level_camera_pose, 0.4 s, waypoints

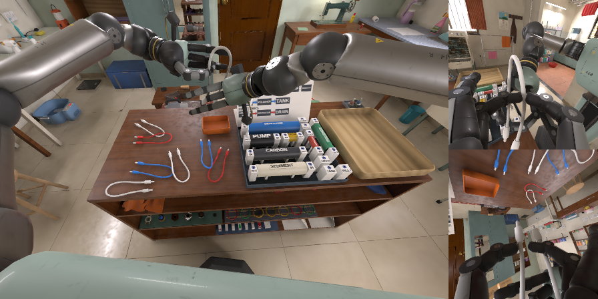R -28 301 462, -63 56 54, -73 -18 -66, 14, tips 0 -17 129, 23 102 129, 0 15 131, -23 103 129. L -32 208 435, 90 17 -41, -41 -1 -91, 2, tips 0 12 129, 23 -78 145, 0 -8 131, -23 -89 140. Base. Head 6 50. Camera 1474, 0 77 63, 100 0 0
R493575365437556554427482434014t500500500i500500500m500500500r500500500 L492552359590517459459499409002t500500500i500500500m500500500r500500500 B500500500 E500500

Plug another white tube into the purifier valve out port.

R493575365437556554427482434002t500505500m500492500 L492552359590517459459499409000t500491495m500514492r500499500
